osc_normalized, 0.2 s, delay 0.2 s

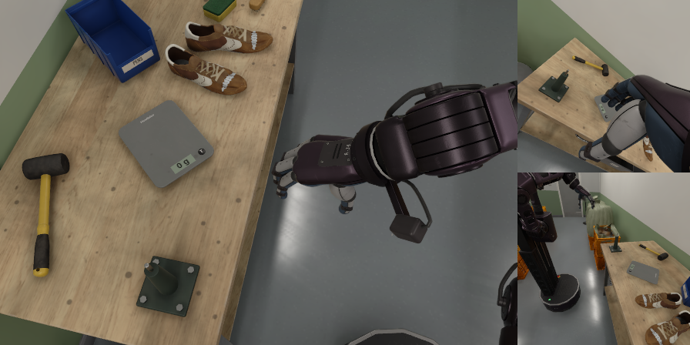R 435 -151 555, 3 1 -100, 100 3 3, 68, tips 13 -1 104, 18 78 105, 3 80 105, -10 80 102, -24 81 89. Camera 408 64 1027, 20 -42 -88, -94 -35 -4

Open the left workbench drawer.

[0.009, -0.166, -0.248, 0.083, -0.144, 0.137, 0.04, 0.000, 0.008, -0.001, 0.000, -0.005, -0.001, 0.000, -0.040, 0.001, 0.000, -0.042, 0.000, 0.000, 0.009, 0.000]
